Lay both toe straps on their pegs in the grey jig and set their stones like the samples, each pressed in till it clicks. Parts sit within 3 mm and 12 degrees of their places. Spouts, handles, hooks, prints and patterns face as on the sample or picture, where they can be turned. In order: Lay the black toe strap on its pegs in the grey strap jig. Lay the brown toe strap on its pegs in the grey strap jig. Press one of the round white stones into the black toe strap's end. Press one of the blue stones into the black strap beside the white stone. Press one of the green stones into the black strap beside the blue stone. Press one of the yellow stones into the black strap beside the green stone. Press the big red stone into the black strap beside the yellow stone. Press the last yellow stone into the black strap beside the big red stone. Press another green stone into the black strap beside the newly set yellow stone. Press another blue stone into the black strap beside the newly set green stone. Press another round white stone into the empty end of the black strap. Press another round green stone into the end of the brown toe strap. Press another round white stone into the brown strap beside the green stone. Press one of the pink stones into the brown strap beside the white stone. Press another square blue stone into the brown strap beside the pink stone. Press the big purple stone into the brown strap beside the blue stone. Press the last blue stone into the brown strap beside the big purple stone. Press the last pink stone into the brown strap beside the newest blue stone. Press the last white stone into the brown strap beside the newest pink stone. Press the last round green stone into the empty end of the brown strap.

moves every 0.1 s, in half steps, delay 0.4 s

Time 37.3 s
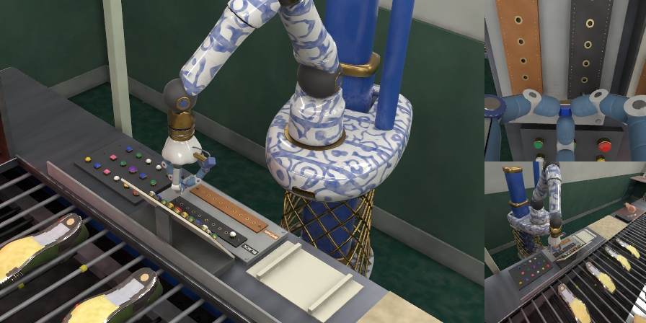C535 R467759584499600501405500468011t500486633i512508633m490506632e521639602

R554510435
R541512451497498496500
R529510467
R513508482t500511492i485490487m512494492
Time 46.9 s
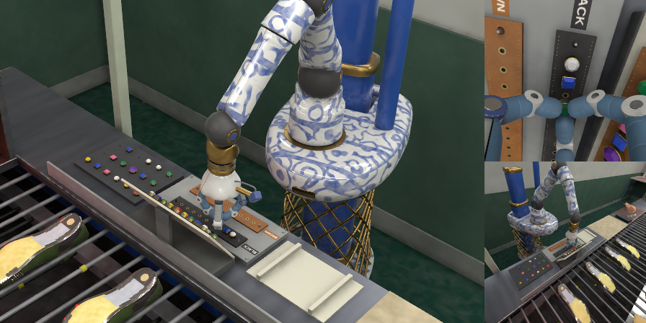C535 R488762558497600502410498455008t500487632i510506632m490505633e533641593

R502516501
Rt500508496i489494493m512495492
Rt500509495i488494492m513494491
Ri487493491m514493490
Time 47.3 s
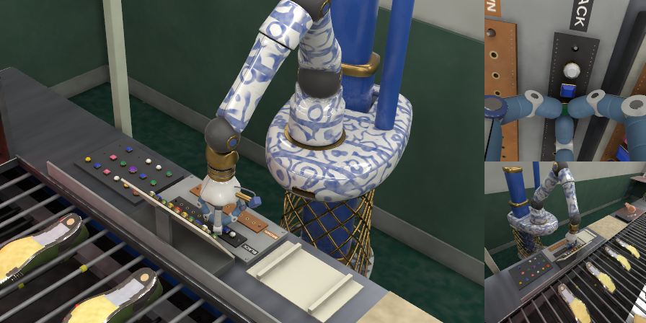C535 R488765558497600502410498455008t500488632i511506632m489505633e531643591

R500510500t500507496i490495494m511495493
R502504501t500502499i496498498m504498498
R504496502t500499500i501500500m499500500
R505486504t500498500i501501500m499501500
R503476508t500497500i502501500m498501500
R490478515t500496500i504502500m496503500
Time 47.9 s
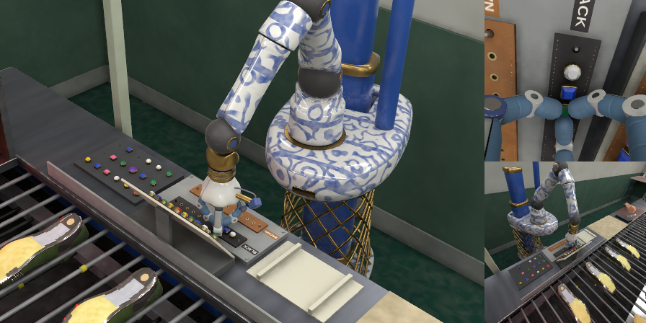C535 R488766558497600502411498455008t500488631i511506631m489505632e531643590

R474484525t500496501i504503501m495503501
R455492538t500496501i504503501m496503501
R439494553
R427498564
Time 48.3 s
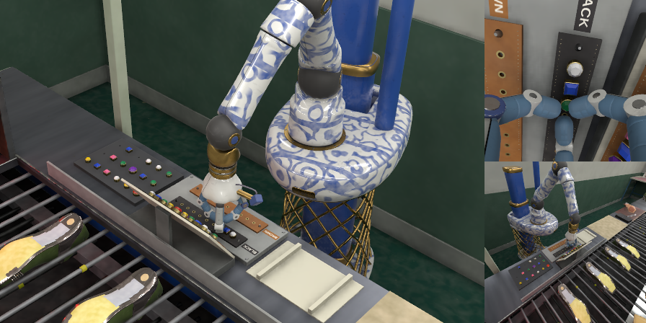C535 R488763559497600502410498455011t500486631i512506631m488505632e532641593

R421500571
R418500574m500501500
R417500575502500501500
R417500575
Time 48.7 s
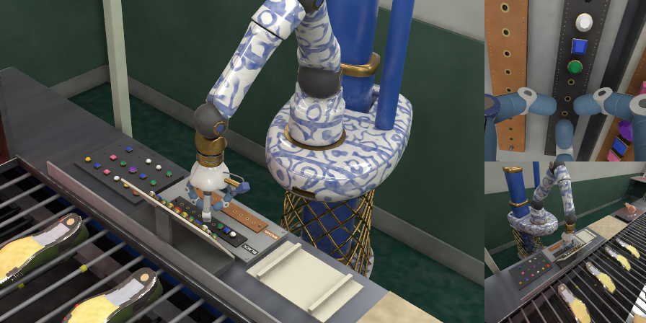C535 R479761567497600502411498455021t500481632i516509632m484508632e528640596

R416500573
R412500571e450520511
R411502568
R410502563
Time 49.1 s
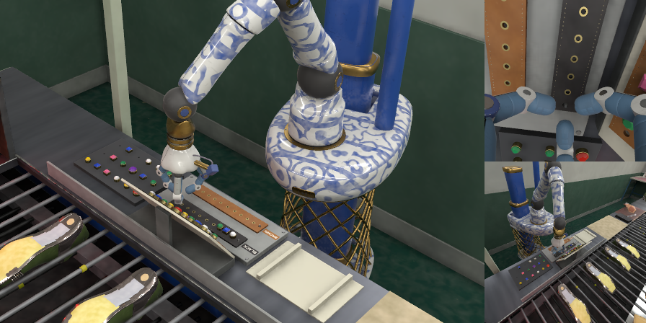C535 R462761583497600502411498455022t500481632i516510632m484509633e518641601

R406500561
R403500558
R404502556
R404502556
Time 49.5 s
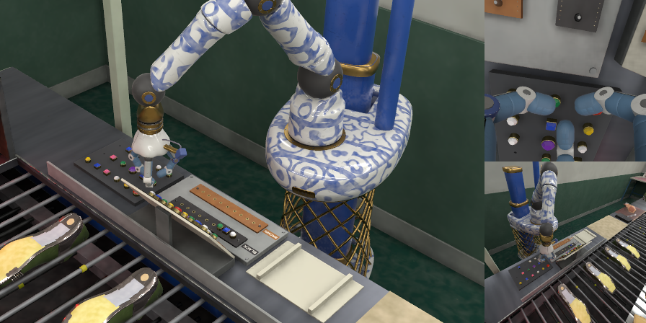C535 R443761598497600502411499455022t500481632i516510632m484510633e506646604

R406500557
R416500550
R431502542
R453500528
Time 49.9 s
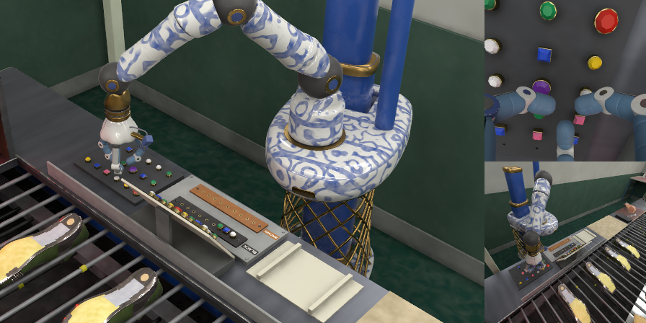C535 R422761611497600503411499455022t500481632i516510632m484510633e492654609

R470500517500500504500
R485500508
R496500503
hold
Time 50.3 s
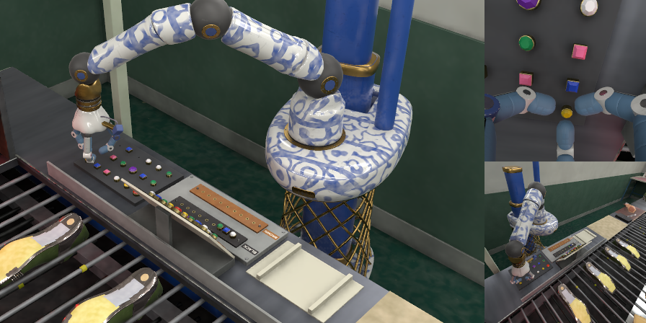C535 R404761622497600503411499455022t500481632i516510632m484510633e480665615

hold
R501518498
R501532498
R503532499
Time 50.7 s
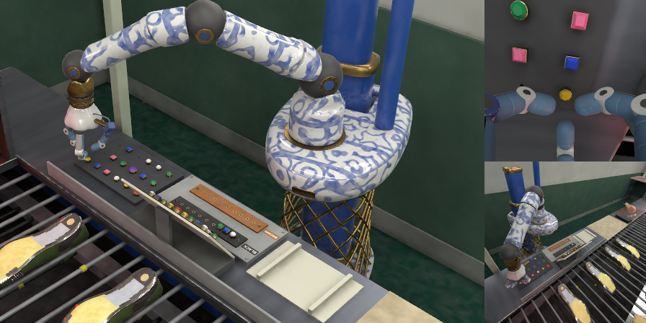C535 R400761625496600503411497455022t500481632i516510632m484510633e478668617

R503522499
hold
R500502500
hold
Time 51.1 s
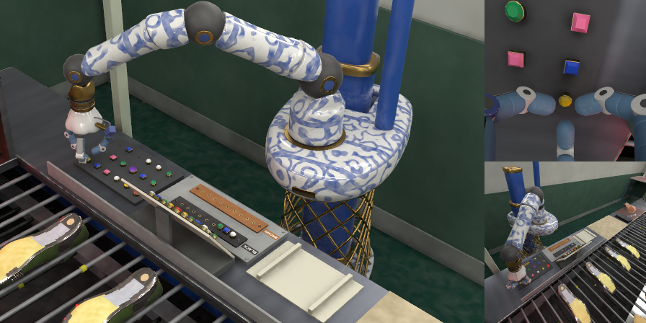C535 R400764624496600503411497455022t500481632i516510632m484510633e477669616

hold
Rt500503500i498499500m502498500
Rt500505500i496498500m504497500
hold
Rt500504500i496498500m505498500
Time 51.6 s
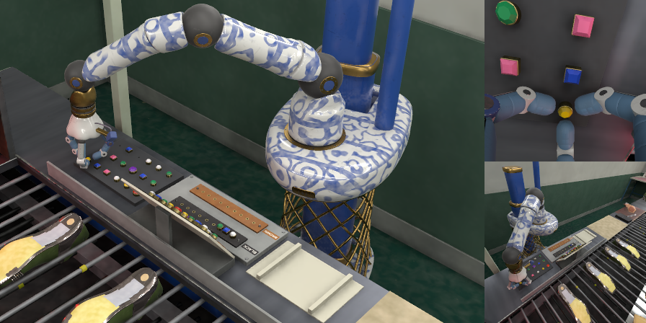C535 R401767624495600503411497455022t500481632i516510632m484510633e476670616

Rt500504500i496497500m505498500
Rt500504500i496497500m505498500
Rt500504500i496497500m500500499
Rt500501499i497498498m504498497
R500500500t500502497i495498496m505497495
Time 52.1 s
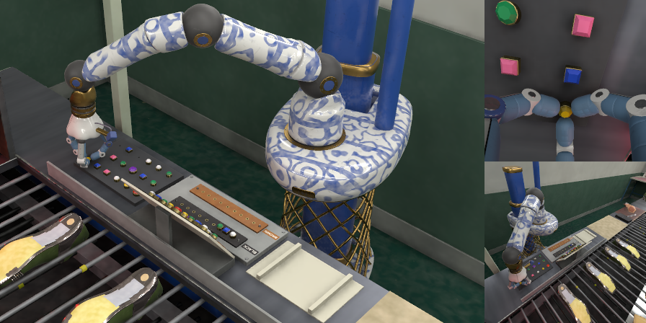C535 R401767624495600503411497455013t500486632i513508632m487507633e476670616

R500488500
R503476499m505497497
R513468491t500504498m506497497
R528468483t500505497i495497496m506496496
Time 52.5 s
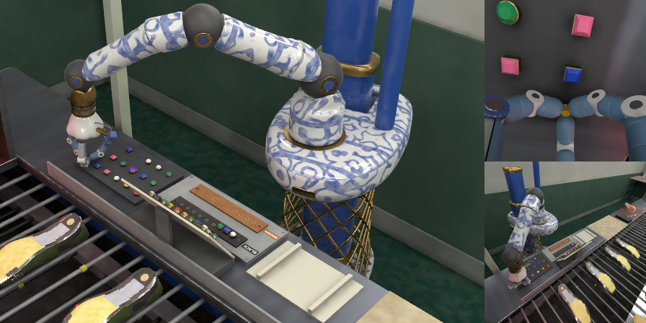C535 R401767624495600503411497455009t500488633i511506634m489507633e477670616

R550474471499500497500i494496496m507496496
R566482461t500506497i494495495m507495495
R579490452t500506496i493495494m508495494
R588494447t500507496i492494494m509494494e559452466
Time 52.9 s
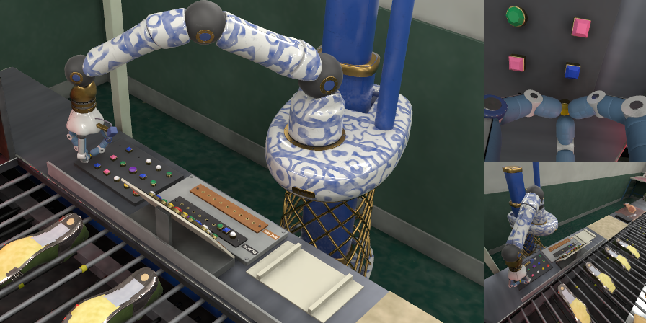C535 R402763624495600503411497455008t500487632i510506632m490506632e478667616

R591498446t500508495i491494493m509494493
R593498445t500508494
R593498445t500509494i490493492m510493492
R591498444t500509493i489493491m511493491
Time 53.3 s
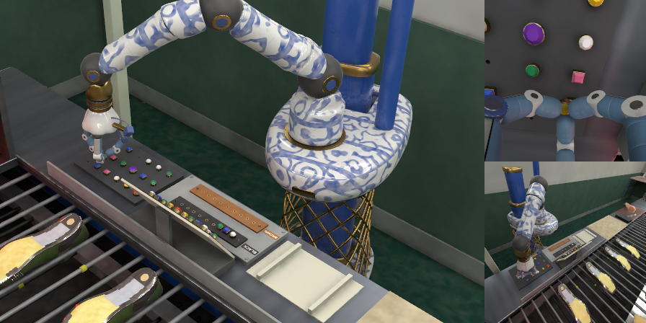C535 R415759616496600502411497455008t500487633i510506632m490506633e488657612

R586500442
R583498438t500510492i488492490m512492490
R581498433t500509494i490493492m510493492
R579500429499500497500t500507495i492494494m508494494
